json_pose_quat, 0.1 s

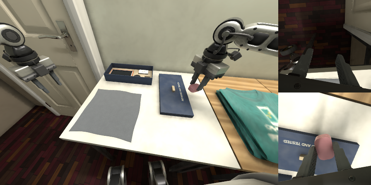R 408 -301 103, -1 0 -100, -98 -21 1, 33. L 477 355 94, 0 -1 -100, 85 -52 0, 47. Base. Head -6 46. Camera 120 -9 382, 69 -7 -72, -11 -99 0
{"right": {"position": [0.408, -0.301, 0.103], "rotation": [0.002, 0.777, -0.630, -0.003], "gripper": 0.033}, "left": {"position": [0.477, 0.355, 0.094], "rotation": [0.003, 0.873, 0.487, 0.000], "gripper": 0.047}, "base": [0.000, 0.000, 0.000], "head": [-0.106, 0.802]}

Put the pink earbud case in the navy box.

{"right": {"position": [0.441, -0.263, 0.102], "rotation": [0.000, 0.841, -0.542, 0.000], "gripper": 0.000}}
